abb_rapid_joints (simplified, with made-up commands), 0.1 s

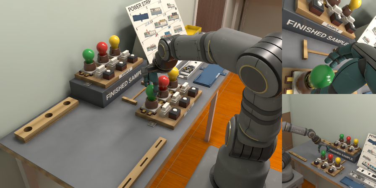R joints 72 -27 49 131 17 32 9, 401 -112 102, 1 1 -100, 77 -63 0, 53, tips 12 6 104, 20 72 106, 5 72 106. Torso joints 410. Base. Camera 27 560 578, 44 -71 -54, -85 -53 0
MoveAbsJ [72.1,-27.0,49.5,131.3,17.0,31.6,8.6], v10, fine, tool0;
g_MoveTo 53.3;
Set_thumb [12.4,6.1,104.5];
Set_index [20.3,71.8,105.6];
Set_middle [5.4,72.2,105.6];
Set_torso [410.2];
Set_base [0.0,0.0,0.0];

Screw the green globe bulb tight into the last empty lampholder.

MoveAbsJ [46.1,-15.0,17.5,130.7,33.9,33.4,-45.9], v1500, fine, tool0;
Set_thumb [12.3,6.3,104.5];
Set_index [20.3,72.0,105.6];
Set_middle [5.4,73.1,105.7];
Set_base [0.1,0.1,0.0];
